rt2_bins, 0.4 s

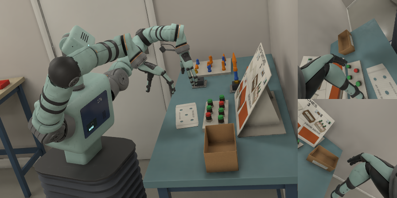R 406 22 324, 0 0 -100, 100 1 0, 81, tips 13 -10 103, 18 89 104, 3 90 105. L 374 349 232, -16 24 -96, -72 63 28, 81, tips 13 10 103, 18 -89 104, 3 -90 105. Base. Camera 1001 -1043 823, -48 78 -39, 88 44 -19

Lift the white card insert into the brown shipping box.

0 128 128 128 128 128 128 0 128 128 128 128 128 128 128 128 128 119 141 105 127 132 110 0 128 128 128 128 128 128 128 128 128 128 128 128
